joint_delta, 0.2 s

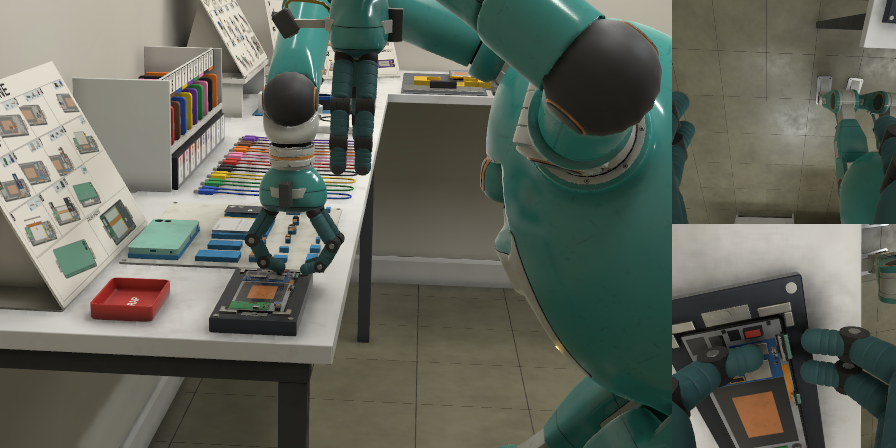R joints 142 35 -107 104 -69 61 95, 422 36 791, -4 0 -100, -99 13 4, 24, tips 0 -22 133, 12 19 131, -12 18 131. L joints 133 117 -63 122 -55 115 -47, 321 382 1038, 0 0 -100, 0 -100 0, 126, tips 0 75 145, 12 -74 147, -12 -74 147. Torso joints 337. Base. Camera 250 1468 1251, 8 -96 -26, -100 -9 2

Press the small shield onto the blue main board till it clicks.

R499500500499501501499498t500502499i500498500m500499500 B500500500
